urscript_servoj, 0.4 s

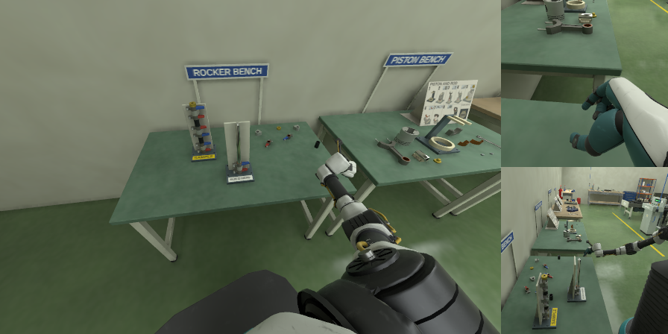R joints 16 43 55 -6 -59 127, 417 -736 78, 51 -28 -82, -49 -87 0, 26, tips 15 19 124, 16 75 125, 6 44 74, -10 41 66, -21 39 59. Torso joints 340. Base. Head -26 44. Camera 82 -35 703, 62 -32 -72, -44 -90 2
servoj([0.2879, 0.7572, 0.9645, -0.1064, -1.0253, 2.2236])
rq_move(186)
set_thumb([0.015, 0.019, 0.124])
set_index([0.016, 0.075, 0.125])
set_middle([0.006, 0.044, 0.074])
set_ring([-0.010, 0.041, 0.066])
set_little([-0.021, 0.039, 0.059])
set_torso([0.340])
set_base([0.000, 0.000, 0.0000])
set_head([-0.4592, 0.7623])

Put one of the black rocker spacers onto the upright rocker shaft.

servoj([0.2864, 0.7572, 0.9692, -0.1068, -1.0305, 2.2244])
set_thumb([0.015, 0.018, 0.124])
set_index([0.015, 0.075, 0.125])
set_middle([0.005, 0.043, 0.074])
set_little([-0.021, 0.038, 0.059])
set_base([0.027, -0.081, 0.0931])
set_head([-0.4574, 0.7620])
